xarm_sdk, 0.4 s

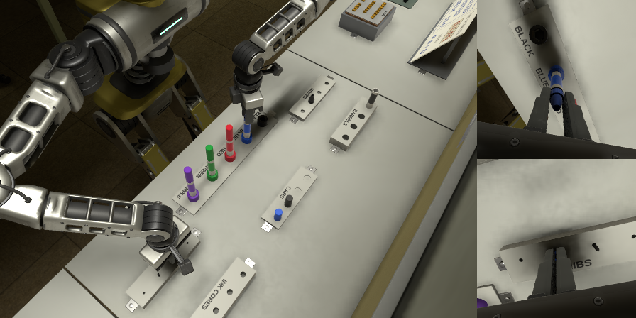R 369 -348 35, 0 0 -100, -1 -100 0, 3. L 295 58 119, 0 0 -100, 81 -59 0, 18. Base. Camera 667 -479 906, -33 43 -84, 80 60 0
right.set_servo_cartesian([369.3, -347.9, 34.9, -180.0, 0.2, -0.5])
right.set_gripper_position(21)
left.set_servo_cartesian([294.8, 57.7, 119.1, 179.9, -0.3, 53.7])
left.set_gripper_position(139)
base.move(0.0, 0.0, 0.0)

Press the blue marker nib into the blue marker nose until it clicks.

right.set_servo_cartesian([369.6, -348.1, 34.9, -180.0, 0.3, -0.5])
right.set_gripper_position(0)
left.set_servo_cartesian([294.9, 57.8, 117.0, 180.0, -0.3, 2.7])
left.set_gripper_position(112)
